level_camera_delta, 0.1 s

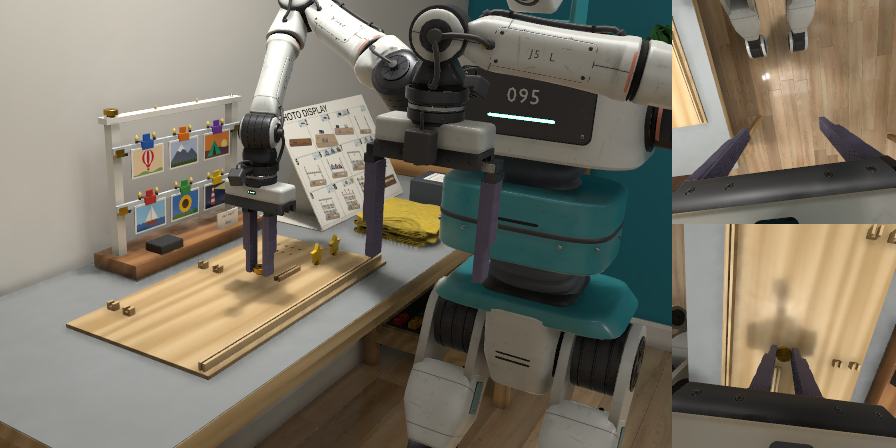R -127 521 1301, 0 100 0, -86 0 51, 27. L 116 311 824, 0 100 0, 85 0 -53, 128. Base. Camera 574, 1 31 95, 100 -3 0

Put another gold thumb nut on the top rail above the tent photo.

R475462517500500500474 L500500500 B500500500
